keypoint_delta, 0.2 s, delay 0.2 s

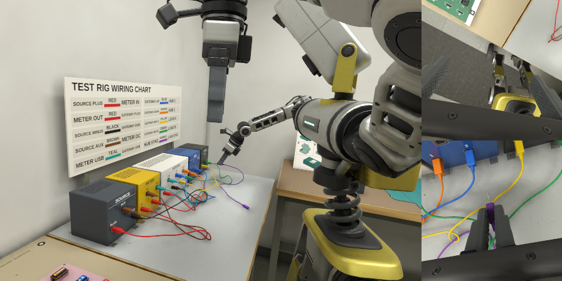R 74 349 1183, -47 87 17, 34 0 94, 10. L 12 30 394, 0 100 0, 7 0 100, 110. Base. Camera 453, 1 20 98, 100 -6 0

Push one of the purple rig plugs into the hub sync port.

R435504531503500509496500490 L500500500 B500500500
